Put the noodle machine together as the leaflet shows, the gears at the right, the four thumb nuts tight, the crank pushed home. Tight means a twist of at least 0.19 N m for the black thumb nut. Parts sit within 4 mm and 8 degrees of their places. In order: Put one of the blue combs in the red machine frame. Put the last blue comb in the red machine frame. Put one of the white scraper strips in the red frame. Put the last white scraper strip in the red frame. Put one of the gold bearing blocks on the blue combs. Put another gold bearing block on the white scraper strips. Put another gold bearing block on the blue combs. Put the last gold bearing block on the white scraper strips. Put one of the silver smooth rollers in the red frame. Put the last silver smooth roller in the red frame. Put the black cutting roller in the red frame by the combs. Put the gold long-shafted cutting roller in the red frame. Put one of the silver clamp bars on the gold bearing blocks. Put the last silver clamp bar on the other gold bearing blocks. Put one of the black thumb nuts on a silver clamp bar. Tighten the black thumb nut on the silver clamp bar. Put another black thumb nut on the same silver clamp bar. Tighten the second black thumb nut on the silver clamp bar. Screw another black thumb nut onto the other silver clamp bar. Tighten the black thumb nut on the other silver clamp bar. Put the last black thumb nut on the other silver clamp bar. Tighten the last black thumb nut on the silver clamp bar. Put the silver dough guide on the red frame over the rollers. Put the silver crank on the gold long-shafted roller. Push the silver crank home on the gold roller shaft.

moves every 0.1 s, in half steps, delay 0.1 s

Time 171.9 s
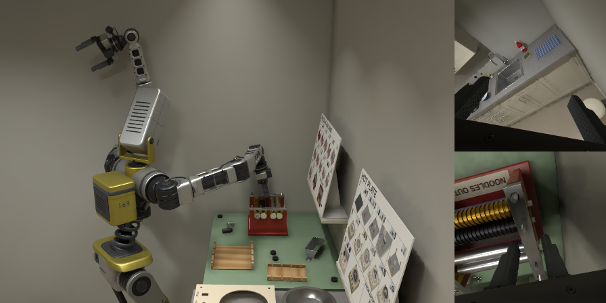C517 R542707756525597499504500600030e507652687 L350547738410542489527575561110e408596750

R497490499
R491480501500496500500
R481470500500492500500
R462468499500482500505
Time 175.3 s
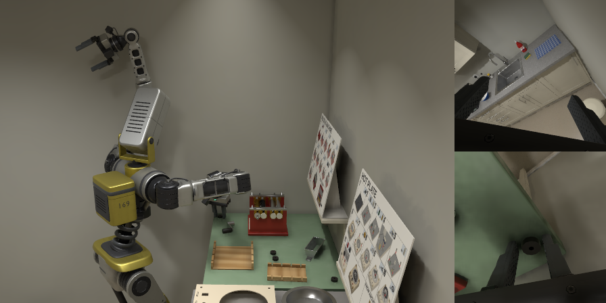C517 R487736763510597523409500541022e509664686 L350547738410542489527575561110e407596750

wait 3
R502494499
R503484498500502500500
R515470491500508500500
R533458480500516500500
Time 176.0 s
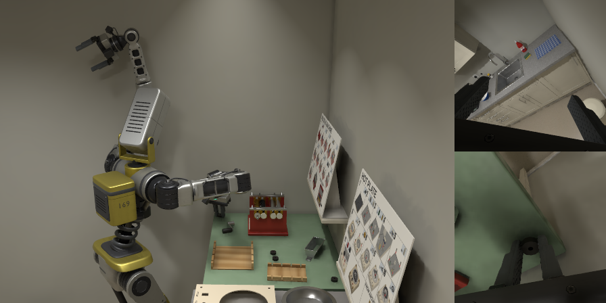C517 R487735762510597523409500541022e509663685 L350547738410542489527575561110e407596750

R553446468498526501500
R570438458498534501500
R584436449500538500500
R588436444500542500500
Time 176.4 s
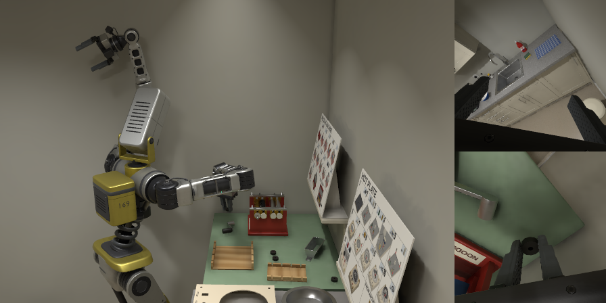C517 R499723756514597520418500558022e513657677 L350547738410542489527575561110e407596750

R590436443498544501500
R591438445497542499500e506464445
R592444444499544498500
R593448441500546500500
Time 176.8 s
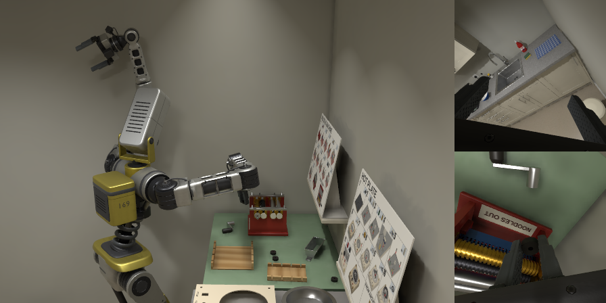C517 R518709743519597514441500581022e516650663 L350547738410542489527575561110e407596750

R596456439500546500500
R600464437499546498500
R598474438499546498500
R591480442500546500500
